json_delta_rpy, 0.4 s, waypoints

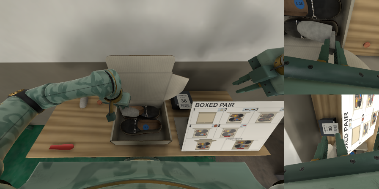R 355 -340 1128, 33 -5 -94, -94 -11 -33, 20. L 369 104 965, 18 -2 -98, 18 98 1, 13. Base. Head 0 53. Camera 136 0 1376, 60 0 -80, 0 -100 0

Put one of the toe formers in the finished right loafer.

{"right": {"position": {"x": 0.1, "y": 1.0, "z": -0.5}, "rotation": {"roll": 0.1, "pitch": 0.0, "yaw": 0.0}}, "left": {"position": {"x": 30.0, "y": -22.0, "z": -10.0}, "rotation": {"roll": -1.9, "pitch": -3.3, "yaw": 13.7}, "grip": 0.09}, "base": {"forward": 0.0, "left": 0.3, "turn_left": 0.0}}
